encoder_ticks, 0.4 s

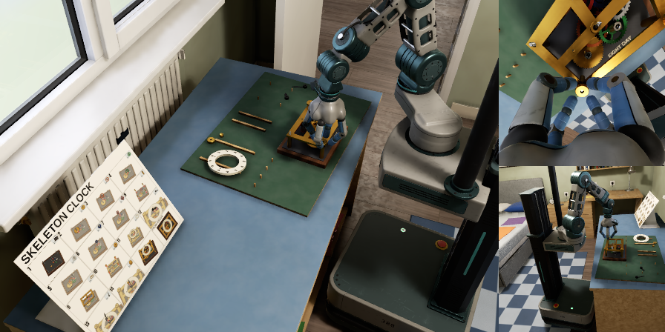R joints 50 -102 11 127 1 41 -132, 371 112 111, 0 0 -100, -100 -6 0, 31, tips 0 -25 158, 25 0 157, 0 25 158, -26 0 158. Torso joints 523. Base. Camera -13 1253 1139, 35 -62 -70, -87 -49 0
2616,889,2176,3493,2055,2516,546,31,0,-25,158,25,0,157,0,25,158,-26,0,158,523,0,0,2048

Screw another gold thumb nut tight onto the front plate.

2638,871,2190,3477,2053,2521,303,31,0,-24,157,25,0,157,0,25,158,-26,0,158,524,0,0,2048
